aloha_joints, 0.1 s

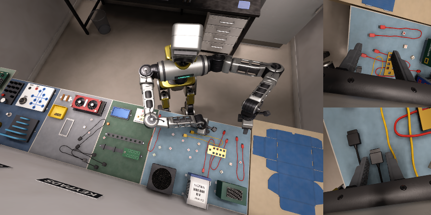R joints 84 6 -101 94 69 -56 31, 413 128 865, 20 40 -90, 89 -45 0, 34. L joints 110 62 -94 114 81 -96 116, 456 303 1053, 34 21 -92, 88 -43 22, 59. Torso joints 390. Base. Camera 580 -168 1935, -35 0 -94, 14 99 -5
[1.926, 1.074, -1.648, 1.985, 1.412, -1.673, 2.029, 0.54, 1.469, 0.113, -1.761, 1.644, 1.212, -0.973, 0.544, 0.31, 0.390, 0.000, 0.000, 0.000]

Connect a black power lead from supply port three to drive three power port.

[1.926, 1.074, -1.648, 1.982, 1.412, -1.672, 2.026, 0.54, 1.464, 0.104, -1.766, 1.629, 1.221, -0.976, 0.535, 0.00, 0.389, 0.000, 0.000, 0.000]
